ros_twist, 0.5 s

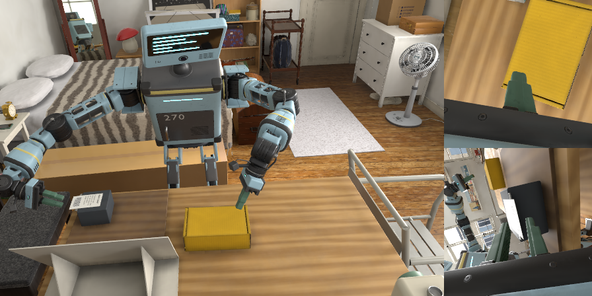R 503 -489 898, 13 93 -33, 1 -34 -94, 25. L 681 185 969, 23 -42 -88, -97 -6 -22, 0. Base. Camera 1569 79 1767, -84 5 -54, 8 100 -3

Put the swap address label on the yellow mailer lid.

right_twist: {linear: {x: -0.001, y: 0.004, z: -0.008}, angular: {x: 0.03, y: 0.00, z: -0.01}}
right_gripper: {position: 0.025}
left_twist: {linear: {x: 0.001, y: 0.002, z: 0.001}, angular: {x: -0.01, y: -0.01, z: 0.01}}
left_gripper: {position: 0.000}
cmd_vel: {linear: {x: 0.000, y: 0.000}, angular: {z: 0.000}}
